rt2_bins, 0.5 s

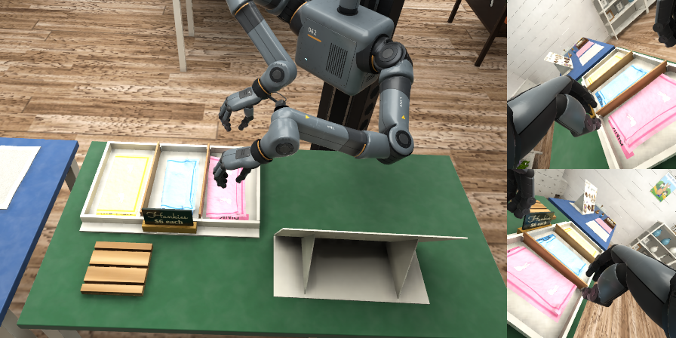R 528 -21 980, 12 -9 -99, 78 -61 15, 23, tips 16 27 123, 25 66 124, 6 66 124, -14 67 121. L 677 129 977, 8 -9 -99, -66 74 -13, 22, tips 17 -28 123, 25 -66 124, 6 -66 125, -14 -66 121. Base. Camera 1172 669 1825, -49 -46 -74, -71 70 4

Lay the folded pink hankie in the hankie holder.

1 128 128 128 128 128 128 194 128 128 128 128 128 128 128 128 128 128 128 128 128 128 128 128 128 128 196 128 128 128 128 128 128 128 128 128 128 128 128 128 128 128
